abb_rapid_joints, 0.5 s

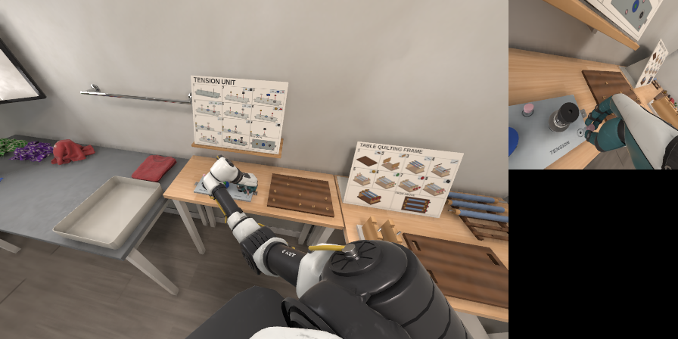R joints 33 2 68 -36 -103 91, 511 -352 861, 0 0 -100, -16 -99 0, 5, tips 15 36 124, 24 56 126, 7 56 125, -10 42 56, -22 42 51. Torso joints 375. Base. Head -37 41. Camera 70 -52 1483, 59 -45 -67, -60 -80 1
MoveAbsJ [32.8,1.8,67.8,-36.3,-102.7,91.3], vmax, fine, tool0;
g_MoveTo 5.2;
Set_thumb [15.1,35.6,124.3];
Set_index [24.1,55.8,125.6];
Set_middle [6.6,55.9,125.4];
Set_ring [-9.9,42.1,56.1];
Set_little [-21.8,41.5,51.1];
Set_torso [374.7];
Set_base [0.0,0.0,0.0];
Set_head [-36.8,41.2];

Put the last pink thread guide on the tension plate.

MoveAbsJ [32.9,1.3,66.7,-36.1,-102.1,92.7], vmax, fine, tool0;
g_MoveTo 0.0;
Set_thumb [16.2,46.6,121.0];
Set_index [22.3,49.2,122.9];
Set_middle [5.8,50.9,122.9];
Set_ring [-10.4,41.7,56.7];
Set_little [-21.1,40.7,51.7];
